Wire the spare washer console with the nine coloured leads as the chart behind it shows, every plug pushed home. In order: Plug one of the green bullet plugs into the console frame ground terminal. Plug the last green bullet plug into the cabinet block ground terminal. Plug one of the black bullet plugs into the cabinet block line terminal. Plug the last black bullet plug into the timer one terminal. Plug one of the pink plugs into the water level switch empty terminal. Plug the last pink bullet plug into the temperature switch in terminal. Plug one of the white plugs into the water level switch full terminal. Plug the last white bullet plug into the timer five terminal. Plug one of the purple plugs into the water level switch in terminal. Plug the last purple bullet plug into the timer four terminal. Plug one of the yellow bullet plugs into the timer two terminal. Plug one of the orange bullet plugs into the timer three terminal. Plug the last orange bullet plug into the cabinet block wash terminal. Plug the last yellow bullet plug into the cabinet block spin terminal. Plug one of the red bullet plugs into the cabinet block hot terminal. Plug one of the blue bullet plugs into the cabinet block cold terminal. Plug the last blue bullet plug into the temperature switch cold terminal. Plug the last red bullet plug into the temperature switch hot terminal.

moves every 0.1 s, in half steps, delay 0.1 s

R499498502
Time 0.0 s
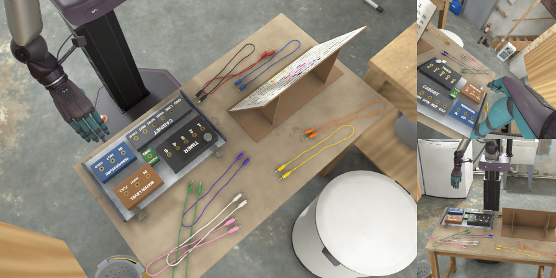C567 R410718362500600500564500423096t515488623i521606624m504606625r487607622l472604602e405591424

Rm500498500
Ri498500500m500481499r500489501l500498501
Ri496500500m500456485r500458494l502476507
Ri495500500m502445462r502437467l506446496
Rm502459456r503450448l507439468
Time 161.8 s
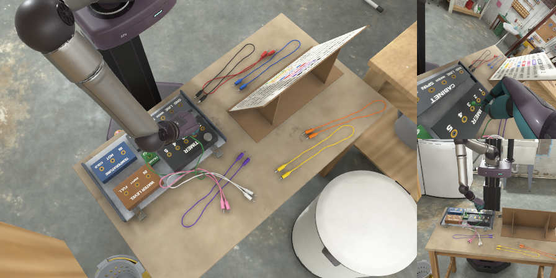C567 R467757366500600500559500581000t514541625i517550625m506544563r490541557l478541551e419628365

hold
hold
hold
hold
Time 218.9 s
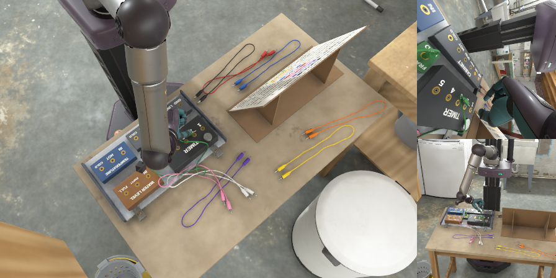C567 R468759372555578530453500588010t515529624i516564625m506543575r490540566l479539559e460637371

R496536499521502473500
R496536499522502472500
R494538501520502475500
R496542502513500482500
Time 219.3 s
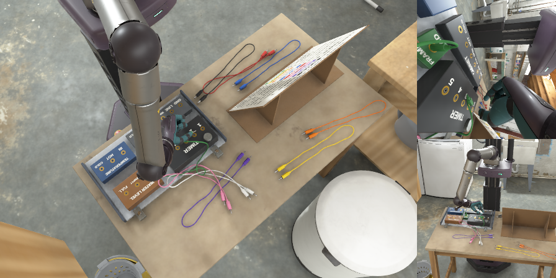C567 R468764372566565538453496588010t515529624i516564625m506543575r490540566l479539559e454649364

R497544500507500490500
R499540502
R499534502
R499524502
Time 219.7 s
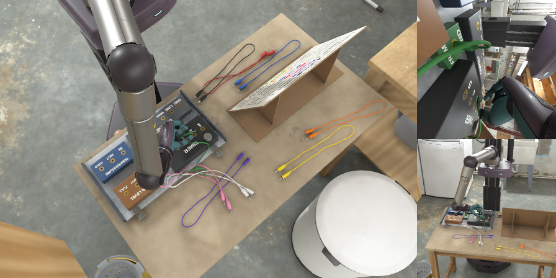C567 R468771372570557542453494588010t515529624i516564625m506543575r490540566l479539559e451659361

R499516502
R499512502
Rt503504501i500497501
hold
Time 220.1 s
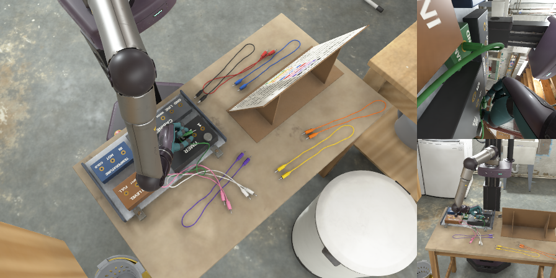C567 R468774372571557542453494588009t512530624i515564625m506543575r490540566l479539559e450662360

Rt503505500i500496500
Rt503507500i501493500
Rt503507500i501492500
Ri501492499
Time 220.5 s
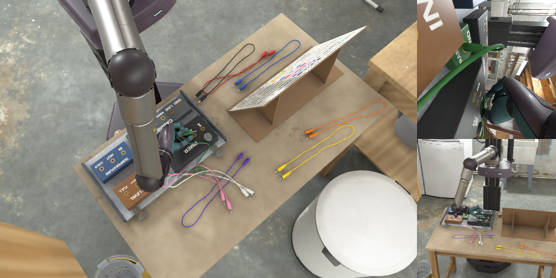C567 R467774372571557542453493588005t512533624i515563626m506543575r490540566l479539559e450663360

Rt503506500i502489499
Rt503503499i502491498
Rt503509497i502486496m500500498r500501499l500500499
Rt504513496i503482495m500500497r500500497l500500497
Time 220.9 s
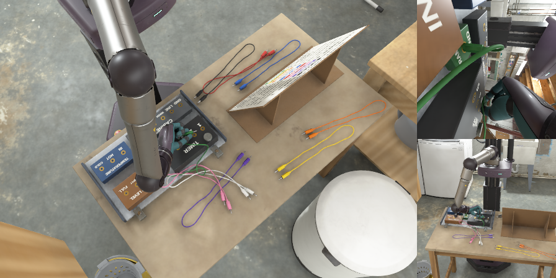C567 R467773372571556542453493588000t512537625i515561628m506543575r490540566l479539559e450663360

R503510502m500500497
Rm500500497r500500497
Rt503511497m500500497r500500497l501500498
hold
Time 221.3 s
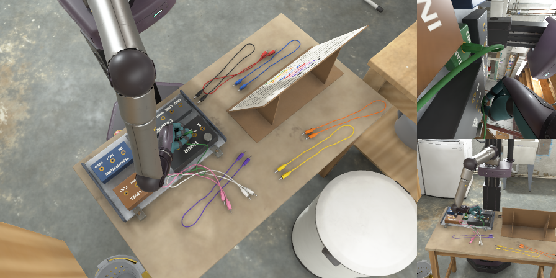C567 R467773372571557542453492588000t513539625i515560628m506544571r490540563l479539556e450663360

Rm500500497r500500497l500501498
Rm500500497l500500498
Rm500500497r500501497l500500498
R503502502t504515495i504479493m500500497l500501498
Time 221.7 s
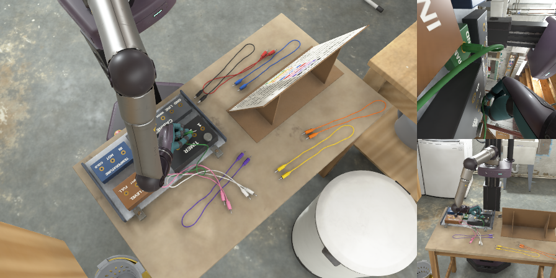C567 R467773372571557542453493588000t513538625i515560628m507544567r490540559l479540554e450663360

R500486503495500504500t504516495i504478493m500500497
R500470507489498512500r499501499l500501499
R498458513484496523500m500501498r499501499l500501499
R498454520478494531500t503514496i501484495
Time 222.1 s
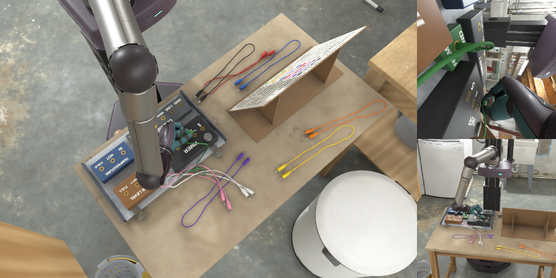C567 R467771372568561541453494588000t513537625i518557627m507544564r490541557l479541552e451660361

R498460528476494537500t503511497i500488496m500501500r500502499
R497472532474494540500m500500502r500501500l500500501
R497480535474494540500r500500501l500499501
R496486537474492540500
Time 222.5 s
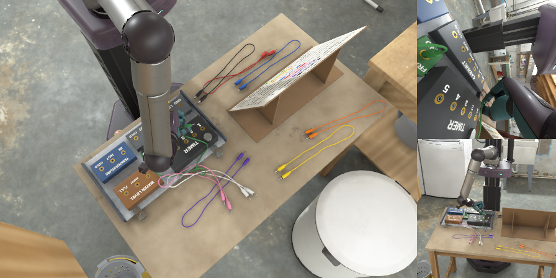C567 R467766376552579533451496587000t513536626i516557627m507545564r490543557l478542552e462645369

R497490535475492539500
R499492536473492538500
R497494535473492538500
R499496536472494539500e566476583
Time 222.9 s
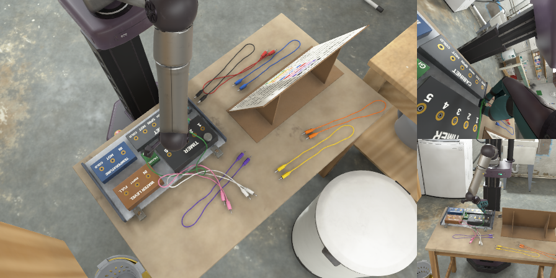C567 R466765382532592522448498585000t513536626i516557627m507545565r490542558l478541552e474637381

R499496533472494539500
R498498533471492538500
R498498533472492536500
R497498535472492536500
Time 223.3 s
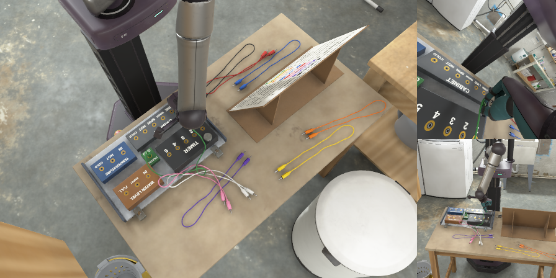C567 R465765387509599507445500584000t513536626i516557627m507545565r490542558l478541552e485633395

R497498535472492536500e571524621
R496500537471492538500e570536633
R498500538471492538500e562542634
R497502539471492538500t501512497m500500501r500500501l501500501
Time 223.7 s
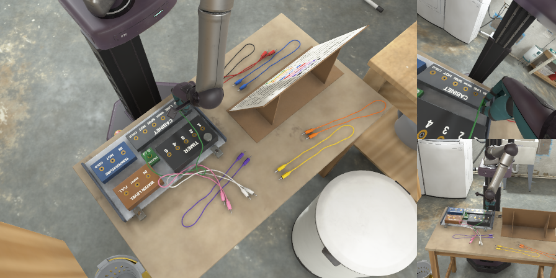C567 R464765392488599490441501581000t513536626i516557627m507545565r490542558l478541552e496636415

R495502538472492536500e539550628
R494504540470492535500e532562638
R494508543470490535500e523572644
R494514540472492532500
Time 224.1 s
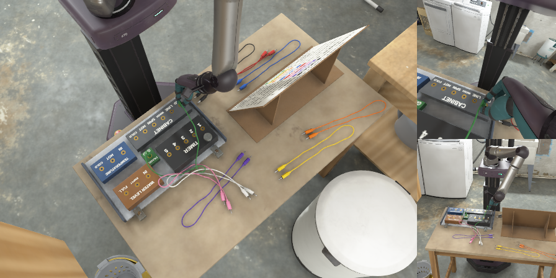C567 R463765398468591473437501578000t512535626i516557627m506545566r490542559l479541553e504644437

R494522533478494524500
R495522521487496515500
hold
hold
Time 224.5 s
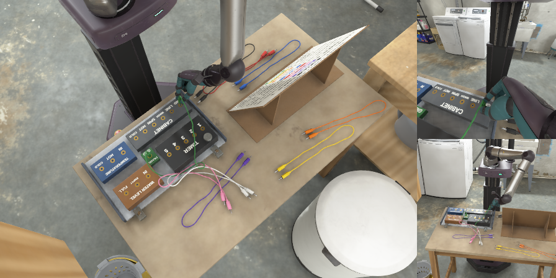C567 R462768403457582461434501575000t512535626i516557627m506545566r490542559l479541553e506655453

hold
hold
hold
hold
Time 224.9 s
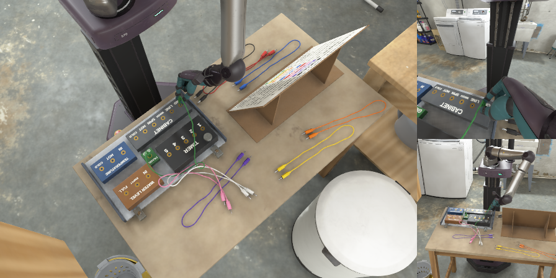C567 R462768403457581461434501575000t512535626i516557627m506545566r490542559l479541553e506656454

R496500499
hold
hold
hold
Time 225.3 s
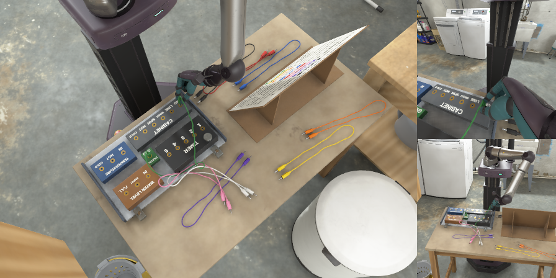C567 R461768403457581461434501575000t512535626i516557627m506545566r490542559l479541553e506656454

R496502502497502490500
R493506503494502481500
R492510504494502474500
R492510504495500472500t504513497
